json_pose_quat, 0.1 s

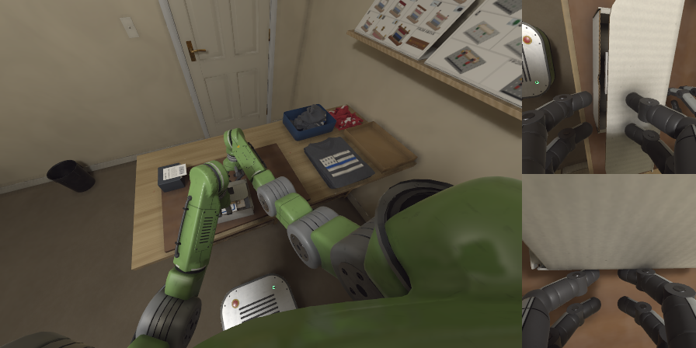R 629 -55 861, 0 17 -99, -1 99 17, 17, tips 19 -16 147, 18 17 147, -18 17 147, -18 -17 146. L 433 11 996, 25 -2 -97, 97 -6 25, 33, tips 18 24 147, 18 -25 146, -18 -25 147, -18 26 147. Base. Camera 103 -24 1588, 56 -19 -81, -33 -94 0
{"right": {"position": [0.629, -0.055, 0.861], "rotation": [0.002, 0.004, -0.996, -0.087], "gripper": 0.017, "thumb": [0.019, -0.016, 0.147], "index": [0.018, 0.017, 0.147], "middle": [-0.018, 0.017, 0.147], "ring": [-0.018, -0.017, 0.146]}, "left": {"position": [0.433, 0.011, 0.996], "rotation": [0.091, 0.723, 0.679, 0.086], "gripper": 0.033, "thumb": [0.018, 0.024, 0.147], "index": [0.018, -0.025, 0.146], "middle": [-0.018, -0.025, 0.147], "ring": [-0.018, 0.026, 0.147]}, "base": [0.000, 0.000, 0.000]}

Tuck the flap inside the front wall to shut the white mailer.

{"right": {"position": [0.629, -0.055, 0.860], "gripper": 0.018, "thumb": [0.018, -0.016, 0.147], "middle": [-0.018, 0.016, 0.146], "ring": [-0.018, -0.016, 0.146]}, "left": {"position": [0.433, 0.011, 0.995], "rotation": [0.094, 0.723, 0.679, 0.088], "gripper": 0.009, "thumb": [0.018, 0.009, 0.142], "index": [0.018, -0.004, 0.139], "middle": [-0.018, -0.003, 0.139], "ring": [-0.018, 0.004, 0.140]}}
